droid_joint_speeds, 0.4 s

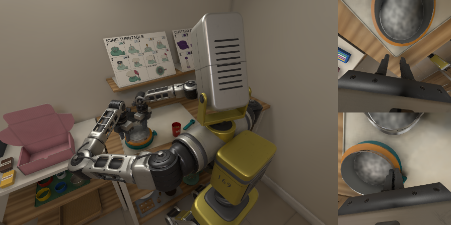R joints 92 -5 -108 49 -77 78 -150, 535 31 66, 0 0 -100, 37 -93 0, 3. L joints 72 41 -67 97 77 -103 -15, 467 191 111, 0 0 -100, -92 -38 0, 30. Torso joints 394. Base. Camera -177 375 725, 65 -49 -58, -62 -79 -2

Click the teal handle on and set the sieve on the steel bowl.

[0.04, 0.01, 0.02, 0.02, 0.01, 0.03, 0.00, 1.00, 0.00, 0.00, 0.00, 0.00, 0.00, 0.00, 0.00, 0.73, 0.000, 0.000, 0.000, 0.000]
